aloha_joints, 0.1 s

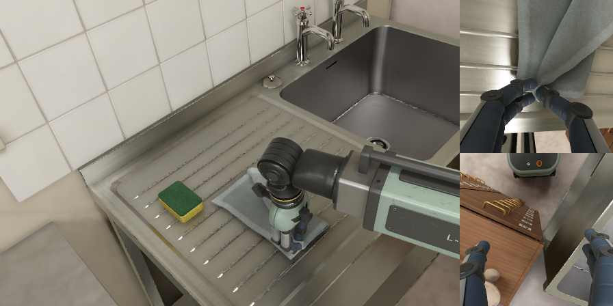R joints -19 111 153 0 -111 -71, 555 6 1126, 0 0 -100, 0 100 0, 126, tips 0 -75 146, 12 74 147, -12 74 147. L joints 79 91 27 8 -93 75, 166 595 927, 12 -6 -99, 89 -44 14, 0, tips 0 7 146, 12 -7 147, -12 -8 147. Torso joints 656. Camera -342 482 1645, 68 30 -67, 31 -94 -11
[1.375, 1.580, 0.027, 0.132, -1.616, 1.310, 0.00, 0.000, 0.007, 0.146, 0.012, -0.007, 0.147, -0.012, -0.008, 0.147, -0.334, 1.937, 0.153, -0.001, -1.935, -1.239, 1.00, 0.000, -0.075, 0.146, 0.012, 0.074, 0.147, -0.012, 0.074, 0.147, 0.656]

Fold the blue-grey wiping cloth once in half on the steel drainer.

[1.376, 1.579, 0.027, 0.131, -1.615, 1.310, 0.00, 0.000, 0.001, 0.142, 0.012, -0.004, 0.145, -0.012, -0.004, 0.145, -0.334, 1.937, 0.153, -0.001, -1.935, -1.239, 1.00, 0.000, -0.075, 0.146, 0.012, 0.074, 0.147, -0.012, 0.074, 0.147, 0.656]
